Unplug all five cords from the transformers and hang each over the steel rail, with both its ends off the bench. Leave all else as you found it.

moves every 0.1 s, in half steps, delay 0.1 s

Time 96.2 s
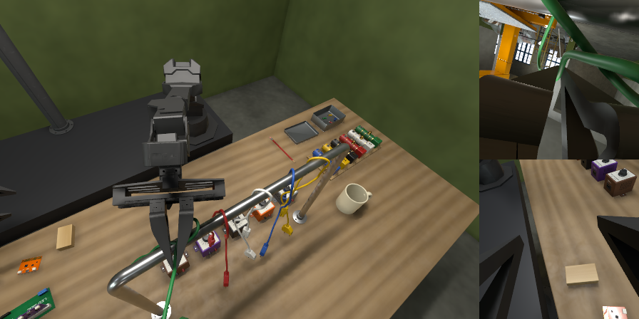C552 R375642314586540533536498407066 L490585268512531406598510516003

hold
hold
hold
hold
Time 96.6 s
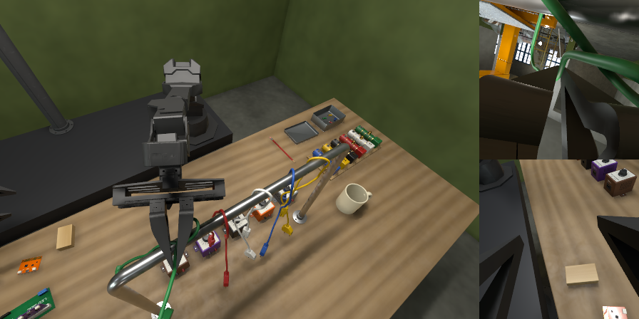C552 R375642314586540533536498407066 L490585268512531406598510516003

hold
hold
hold
hold
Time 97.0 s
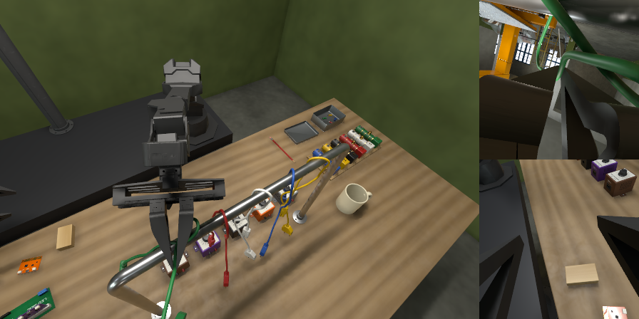C552 R375642314586540533536498407066 L490585268512531406598510516003

hold
hold
hold
hold
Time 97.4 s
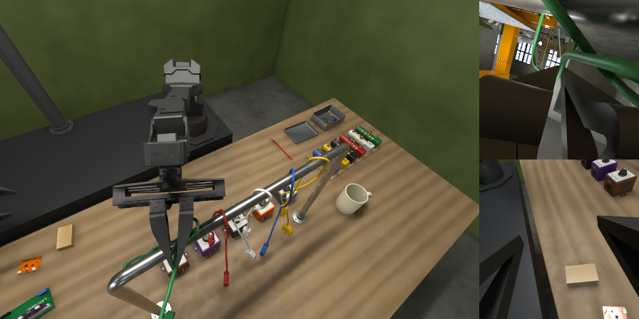C552 R375642314586540533536498407066 L490585268512531406598510516003

hold
hold
hold
hold
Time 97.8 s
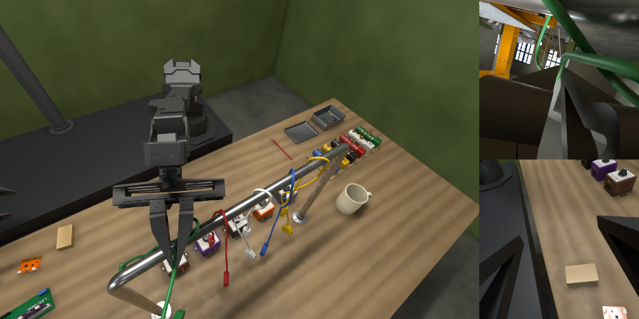C552 R375642314586540533536498407066 L490585268512531406598510516003

hold
hold
hold
hold
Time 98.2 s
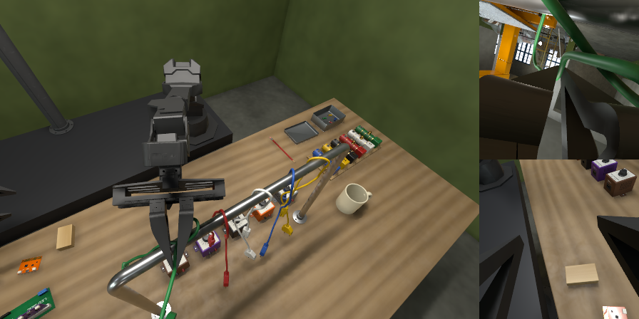C552 R375642314586540533536498407066 L490585268512531406598510516003

hold
hold
hold
hold
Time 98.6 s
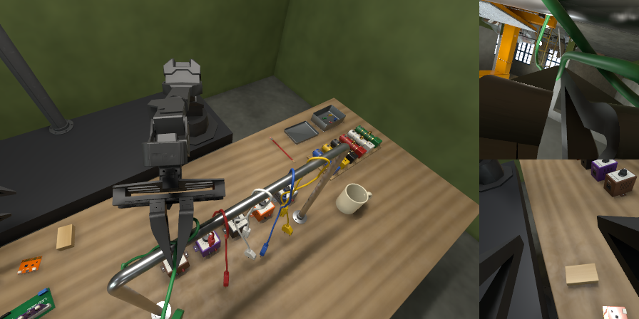C552 R375642314586540533536498407066 L490585268512531406598510516003

hold
hold
hold
hold
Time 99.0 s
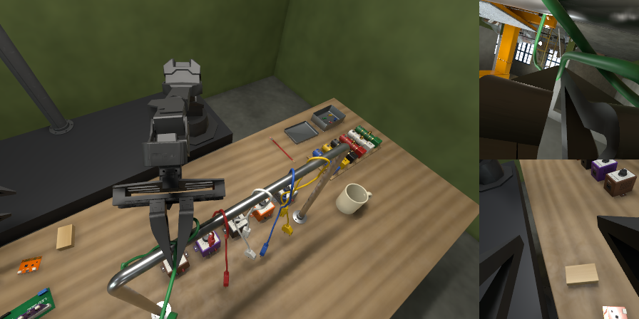C552 R375642314586540533536498407066 L490585267512531406598510516003

hold
hold
hold
hold
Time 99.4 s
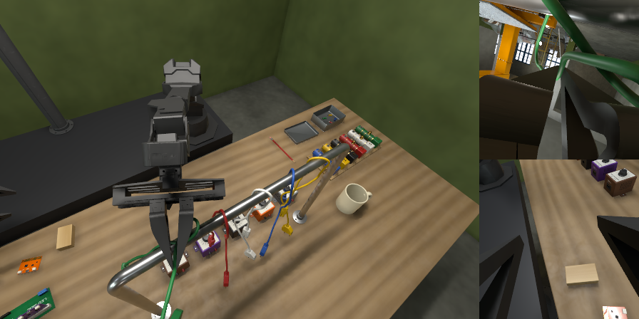C552 R375642314586540533536498407066 L490585267512531406598510516003

hold
hold
hold
hold
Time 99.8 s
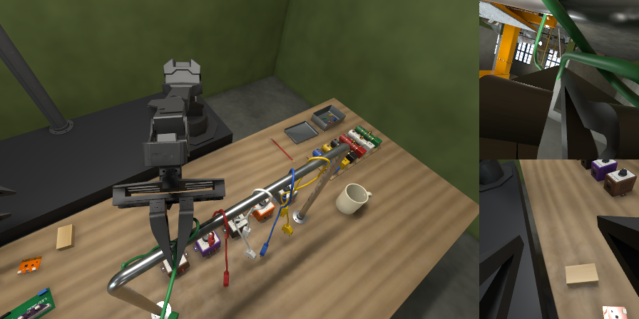C552 R375642314586540533536498407066 L490585267512531406598510516003

L503470507495498497540
L503470507495498497540
L503470507493500498540
L501470507494500499511
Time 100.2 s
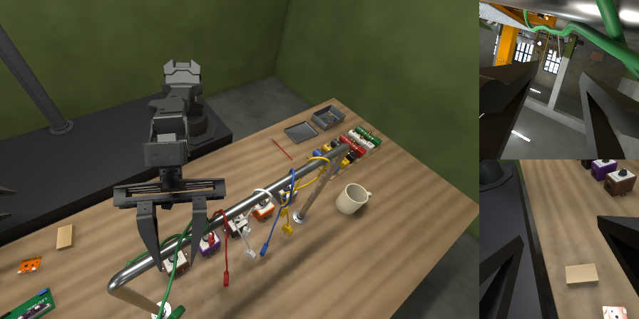C552 R375642314586540533536498407066 L490585268513531406598509517043

hold
hold
hold
L500468510493500498500
